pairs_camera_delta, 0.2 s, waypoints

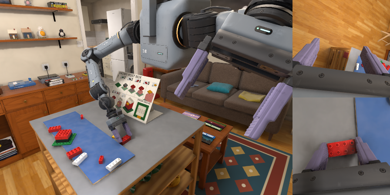R -116 213 874, 47 88 -4, -63 30 -71, 63. L 95 15 224, -51 86 5, -78 -49 40, 94. Base. Camera 551, -2 -93 -38

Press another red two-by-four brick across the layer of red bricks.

R: position x=-10 y=-18 z=-7 rotation rx=-0.1 ry=+0.2 rz=+0.2 grip=-14 | L: position x=+0 y=+0 z=+0 | base forward=+0 left=+0 turn_left=+0.0
